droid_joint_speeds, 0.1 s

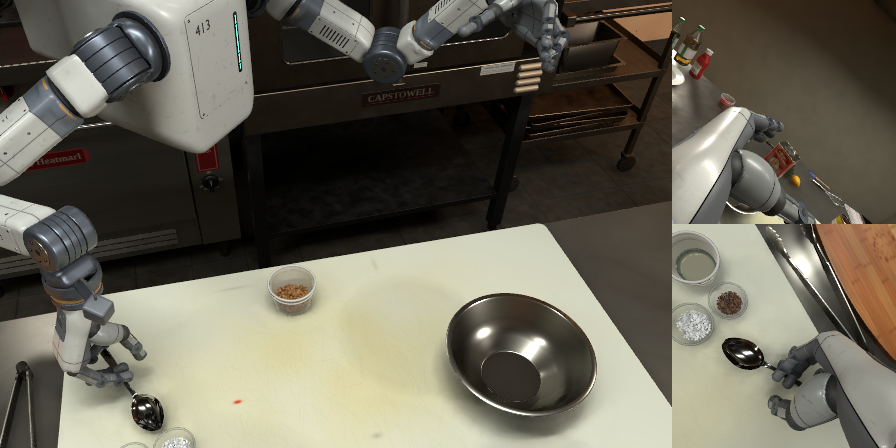R joints -47 49 55 124 62 -101 111, 238 -422 62, 29 47 -84, -29 -79 -54, 15, tips 15 32 124, 23 62 126, 6 61 125, -10 40 66, -22 39 60. L joints 51 21 0 90 85 -73 45, 530 82 392, -10 -99 -13, -99 12 -11, 96, tips 15 12 123, 21 -106 124, 4 -106 125, -13 -107 122, -28 -104 102. Torso joints 664. Camera 718 -714 785, -35 64 -69, 87 50 1

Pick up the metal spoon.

[-0.01, -0.04, 0.04, -0.07, -0.02, 0.02, -0.12, 0.85, 0.000, 0.000, 0.000, 0.000, 0.000, 0.000, 0.000, 0.000, 0.000, 0.000, 0.000, 0.000, 0.000, 0.000, 0.000, 0.00, 0.00, 0.00, -0.01, 0.00, 0.00, -0.01, 0.00, 0.000, 0.000, 0.000, 0.000, 0.000, 0.000, 0.000, 0.000, 0.000, 0.000, 0.000, 0.000, 0.000, 0.000, 0.000, 0.000]
